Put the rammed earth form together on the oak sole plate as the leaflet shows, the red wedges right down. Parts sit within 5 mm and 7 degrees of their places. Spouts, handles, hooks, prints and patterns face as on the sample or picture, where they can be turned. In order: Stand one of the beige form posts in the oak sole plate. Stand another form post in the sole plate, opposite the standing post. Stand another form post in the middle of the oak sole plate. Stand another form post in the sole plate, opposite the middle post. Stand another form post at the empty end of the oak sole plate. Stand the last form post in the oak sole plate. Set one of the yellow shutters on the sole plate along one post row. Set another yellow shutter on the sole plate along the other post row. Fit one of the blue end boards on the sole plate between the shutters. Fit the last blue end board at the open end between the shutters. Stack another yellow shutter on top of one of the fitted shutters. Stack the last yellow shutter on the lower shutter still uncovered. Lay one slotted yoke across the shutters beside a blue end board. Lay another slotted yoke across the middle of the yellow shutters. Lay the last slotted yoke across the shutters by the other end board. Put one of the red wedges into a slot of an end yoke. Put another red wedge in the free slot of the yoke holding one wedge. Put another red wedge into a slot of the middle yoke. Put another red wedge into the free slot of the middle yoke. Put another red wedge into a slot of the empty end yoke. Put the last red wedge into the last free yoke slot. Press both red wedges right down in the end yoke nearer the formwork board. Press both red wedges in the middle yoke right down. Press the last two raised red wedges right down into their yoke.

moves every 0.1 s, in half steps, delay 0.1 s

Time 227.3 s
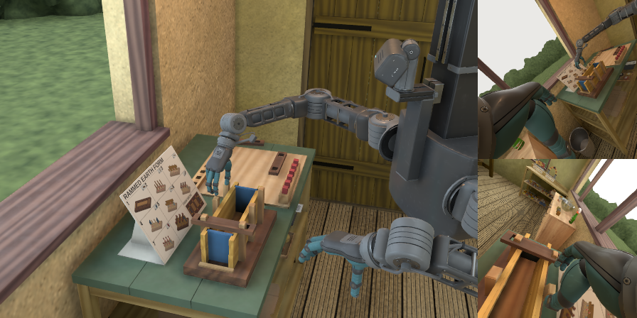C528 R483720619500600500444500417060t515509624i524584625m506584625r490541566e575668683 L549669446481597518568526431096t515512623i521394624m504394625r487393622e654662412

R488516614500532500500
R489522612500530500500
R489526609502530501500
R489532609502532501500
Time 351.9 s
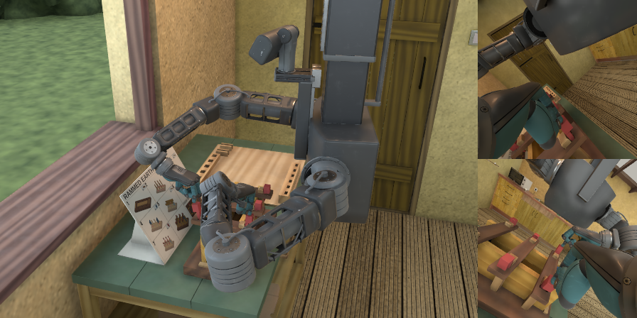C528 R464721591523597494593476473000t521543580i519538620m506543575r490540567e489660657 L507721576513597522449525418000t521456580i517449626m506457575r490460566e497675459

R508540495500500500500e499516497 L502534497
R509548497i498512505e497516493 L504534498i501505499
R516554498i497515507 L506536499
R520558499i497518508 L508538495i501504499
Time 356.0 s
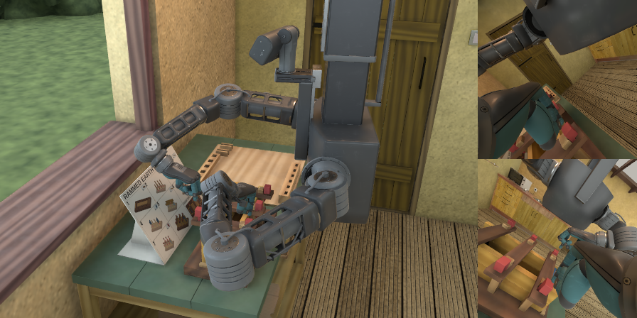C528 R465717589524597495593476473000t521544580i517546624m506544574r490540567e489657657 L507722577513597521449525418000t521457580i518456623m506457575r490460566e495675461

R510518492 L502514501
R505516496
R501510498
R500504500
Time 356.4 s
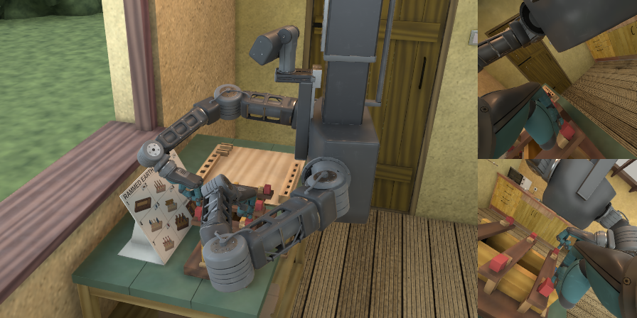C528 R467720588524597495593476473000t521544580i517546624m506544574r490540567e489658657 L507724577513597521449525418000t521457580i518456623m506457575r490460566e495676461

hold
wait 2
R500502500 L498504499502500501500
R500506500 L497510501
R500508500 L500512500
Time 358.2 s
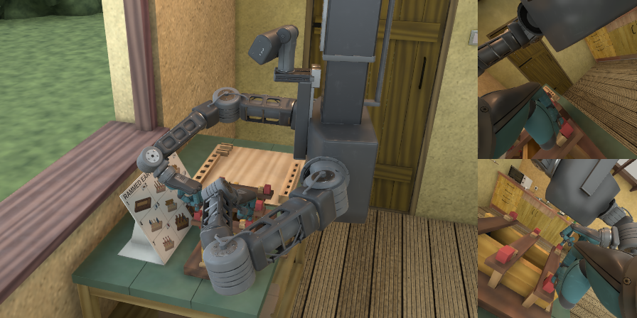C528 R465725589523597494593476473000t521544580i517546624m506544574r490540567e489661657 L507725577513596523449526418000t521456580i517454624m506457575r490460566e497677460

L510538499i499494502
R509502501500500500500i499505502e498500499 L509502501500500500500i499493502
Re498496499
Li499495501
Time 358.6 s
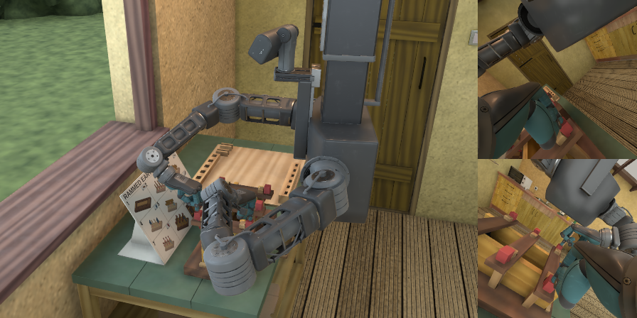C528 R466725589524597495593476473000t521544580i517548625m506544574r490540567e489661657 L508725577514596523449527418000t521456580i517450625m506457575r490460566e497677459

Ri500501500 Li500498500
hold
R503496499 L501494498
R500472500 L499470497
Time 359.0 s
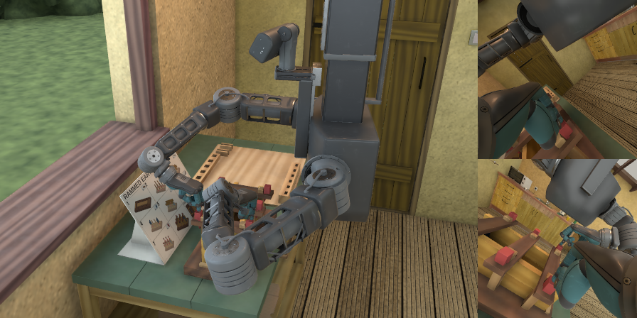C528 R467725589524597495593476473000t521544580i517547624m506544574r490540567e489661657 L508725577513596523449527418000t521456580i517452625m506457575r490460566e497676460

R493442496i500501500 L502442494i499498501
R478418486i500501500 L507420478i499498501
R465410477i500501500 L515412462i499500500
R462418471i500501500 L519418453i500502499
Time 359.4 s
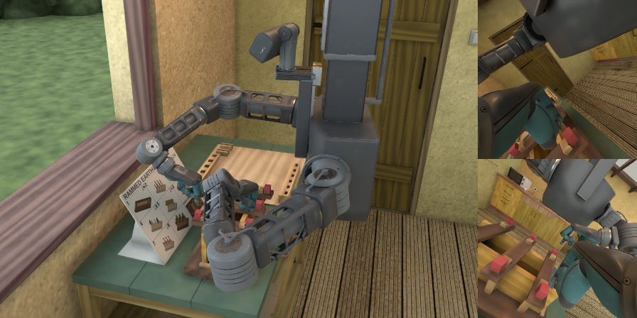C528 R464712587523597494593476473000t521544580i518545624m506544574r490540567e488656654 L509712574513596523449527418000t521456580i517451625m506457575r490460566e500670455

R464432474i500501500 L518434457i500501500
R473454480i499503501 L513454468
R482472488 L507472481
R492488495i500502501 L504488493
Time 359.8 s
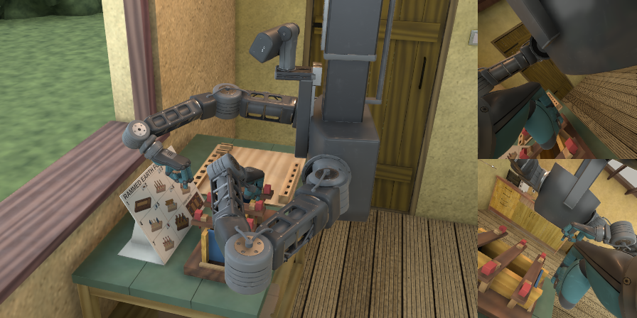C528 R457699582523597494593476473000t521543580i518545624m506544574r490540567e487653645 L513699566513596523449527418000t521456580i517452625m506457575r490460566e507666449

Ri500502501
hold
hold
hold
hold
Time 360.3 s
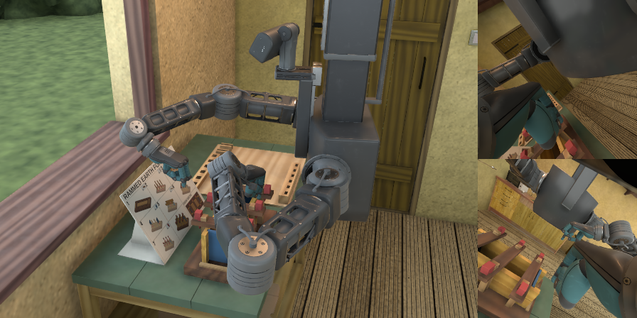C528 R456698582523597495593476473000t521544580i518547624m506544574r490540567e487653645 L513698566513596523449527418000t521456580i517452625m506457575r490460566e507666449

hold
R500502500
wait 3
Lt500500504i500495502m500500502
Lt499503520i499479504m499499514r500501508
Lt496522539i500464503m498481538r499499529
Lt495546538i502454500m498451546r498470551
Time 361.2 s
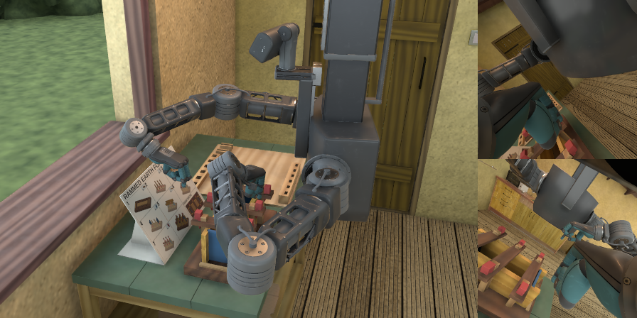C528 R456698582523597495593476473000t521544580i518547624m506544574r490540567e487653645 L513698566513596523449527418000t520457594i517440628m506457585r490461572e507666449

Lt496548521i504466497m499443531r498442545
Lt498534503i502481497m500457510r499441523
Lt499515497i502488496m500482500r499463503
Lt500507498m500493500r500484498
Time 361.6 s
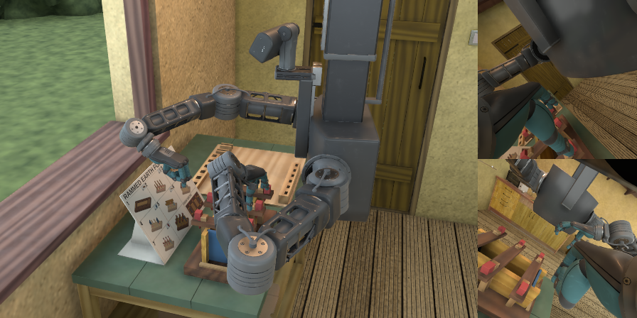C528 R456698582523597495593476473000t521544580i518547624m506544574r490540567e487653645 L513698566513596523449527418096t515509624i520401626m504396625r488399623e507666449

Lt500503499
Rt500501504i499506502m500500502 Lm500499500
Rt499496522i498522504m499502515r500499507
Rt496476540i500537504m498516537r499505532
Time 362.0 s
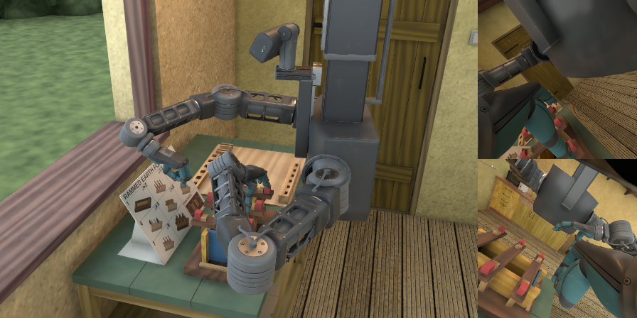C528 R456698582523597495593476473000t521544583i517551625m506543576r490540567e487653645 L513698566513596523449527418096t515512623i520399626m504394625r488394622e507666449

Rt495452537i502544500m498548546r497536552
Rt496450519i501537496m499557532r498564543
Rt498469502i504523495m500538511r498558519
Rt499487497m500520500r499526502
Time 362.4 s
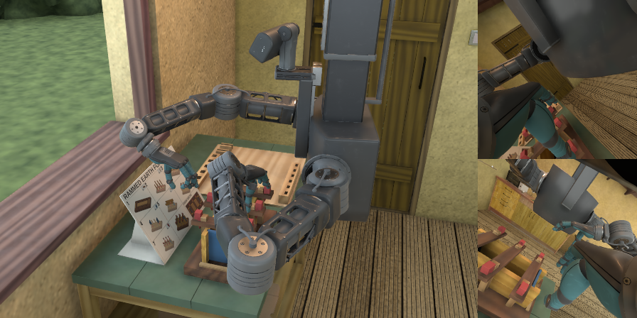C528 R456698582523597495593476473086t515495625i518599626m504594626r488587623e487653645 L513698566513596523449527418096t515512623i520399626m504394625r488394622e507666449

Rt500496499r500511498
Ri501503499r500505499
Rm500502500
hold
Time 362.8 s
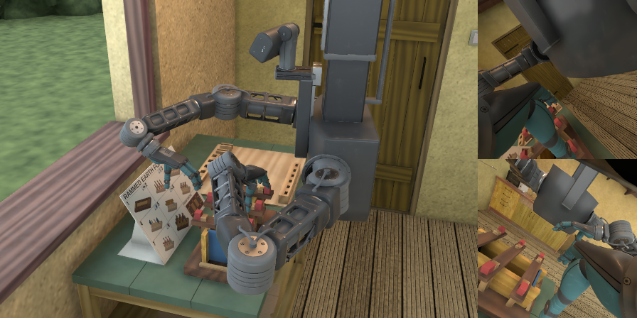C528 R456698582523597495593476473096t515488623i521604625m504606625r487606622e487653645 L513698566513596523449527418096t515512623i520399626m504394625r488394622e507666449

hold
hold
hold
hold
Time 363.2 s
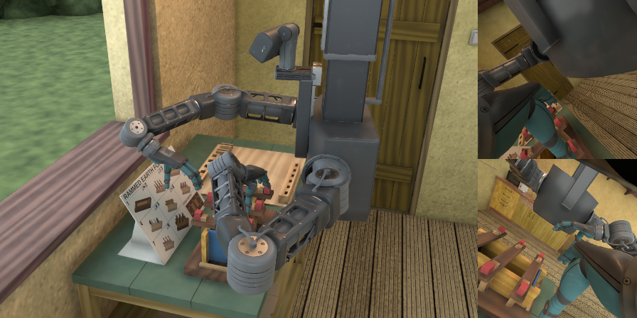C528 R456698582523597495593476473096t515488623i521604625m504606625r487607622e487653645 L513698566513596523449527418096t515512623i520399626m504394625r488394622e507666449

hold
hold
hold
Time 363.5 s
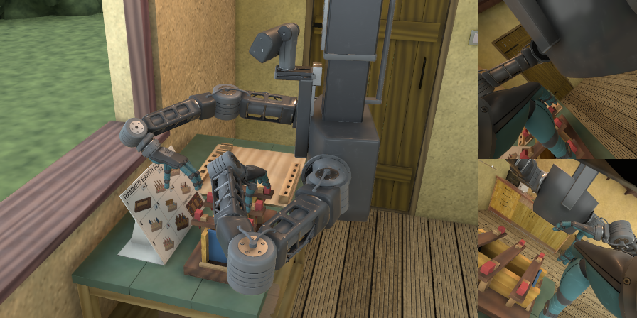C528 R456698582523597495593476473096t515488623i521604625m504606625r487607622e487653645 L513698566513596523449527418096t515512623i520399626m504394625r488394622e507666449

hold
hold
hold
hold
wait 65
done
